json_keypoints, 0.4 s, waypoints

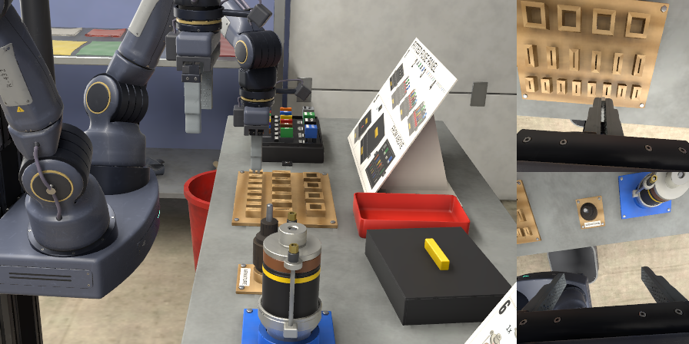R 325 -330 291, 0 0 -100, 0 -100 0, 110. L 386 5 92, 0 0 -100, 5 -100 0, 4. Base. Camera 477 -1353 596, -6 93 -36, 100 7 2
{"right": {"points": [325.4, -329.8, 411.1, 325.1, -264.6, 291.1, 325.1, -394.6, 291.0]}, "left": {"points": [386.1, 5.4, 212.3, 386.9, -6.8, 92.3, 385.7, 17.2, 92.2]}, "base": [0.0, 0.0, 0.000]}

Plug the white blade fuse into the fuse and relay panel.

{"right": {"points": [325.7, -329.0, 411.2, 325.4, -263.9, 291.2, 325.4, -393.9, 291.2]}, "left": {"points": [387.8, 155.0, 219.6, 388.3, 145.0, 99.6, 387.3, 165.1, 99.6]}, "base": [0.0, 0.2, 0.000]}
